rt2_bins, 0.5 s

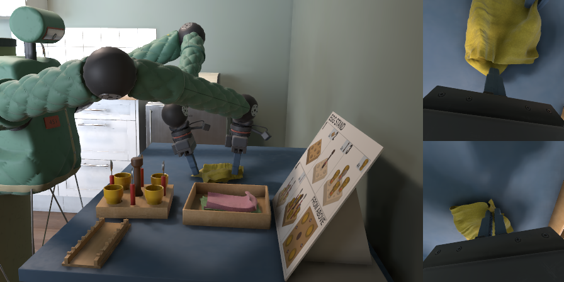R 799 -13 37, -11 -2 -99, 16 -99 0, 7. L 659 9 16, 34 4 -94, 12 -99 0, 0. Base. Camera 994 -1276 419, -21 95 -22, 98 22 2

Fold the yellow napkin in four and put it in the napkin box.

0 132 113 126 130 128 128 245 128 128 128 128 128 128 255 128 128 128
